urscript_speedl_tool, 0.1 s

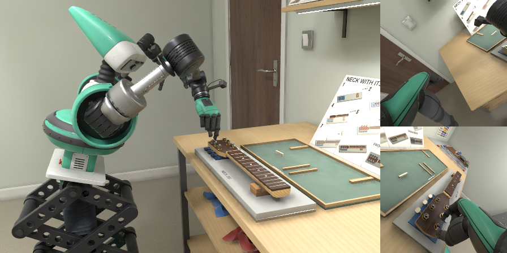R 68 349 1239, 0 100 0, 35 0 -94, 13, tips 14 27 124, 15 64 125, 7 45 64, -10 40 58, -21 40 53. L -83 208 1538, 0 100 0, -97 0 -26, 96, tips 15 12 123, 21 -106 124, 4 -106 125, -13 -107 122, -28 -104 102. Base. Camera 432, -1 25 97, 100 5 0

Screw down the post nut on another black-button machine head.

speedl(in_tool([-0.001, 0.009, -0.003, 0.00, -0.01, -1.18]), a=5) # right
rq_move(223) # right
set_thumb([0.000, 0.000, 0.000]) # right
set_index([0.000, 0.000, 0.000]) # right
set_middle([0.000, 0.000, 0.011]) # right
set_ring([0.000, 0.000, 0.000]) # right
set_little([0.000, 0.000, 0.000]) # right
speedl(in_tool([0.000, 0.000, 0.000, 0.00, 0.00, 0.00]), a=5) # left
rq_move(0) # left
set_thumb([0.000, 0.000, 0.000]) # left
set_index([0.000, 0.000, 0.000]) # left
set_middle([0.000, 0.000, 0.000]) # left
set_ring([0.000, 0.000, 0.000]) # left
set_little([0.000, 0.000, 0.000]) # left
set_base([0.000, 0.000, 0.00])
